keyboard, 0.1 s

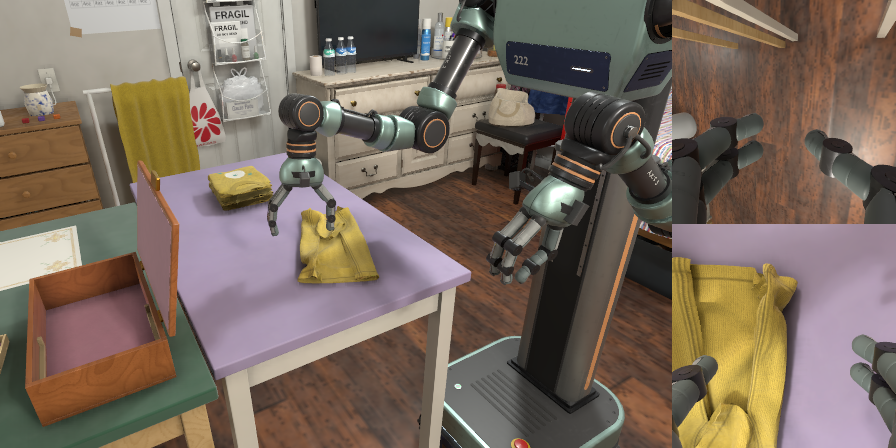R -85 465 895, -4 99 -15, -98 -7 -20, 102, tips 0 -60 146, 12 59 147, -12 59 147. L 249 392 589, -42 90 -12, 80 42 43, 31, tips 0 25 146, 12 -23 147, -12 -23 147. Base. Camera 563, -1 46 89, 100 3 0

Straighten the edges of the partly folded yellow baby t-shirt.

R> d1 L> d1 s1 x1 B 0 20 0.0
